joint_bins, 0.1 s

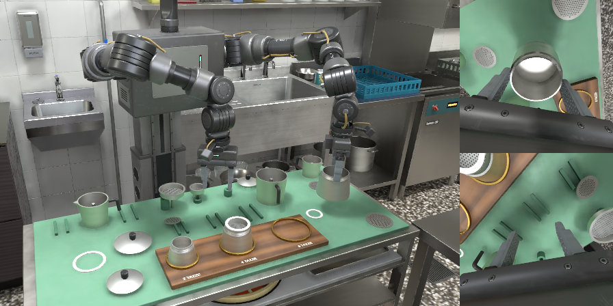R joints 106 5 -116 98 -64 12 38, 504 -60 136, 1 0 -100, -60 -80 0, 63. L joints 104 25 -119 71 -72 19 5, 628 294 154, 0 0 -100, 76 -64 -1, 83. Torso joints 840. Base. Camera 1428 -592 727, -77 48 -41, 52 86 3

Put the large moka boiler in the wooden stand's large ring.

127 125 131 142 128 121 141 161 127 117 127 121 130 131 130 163 127 128 128 128
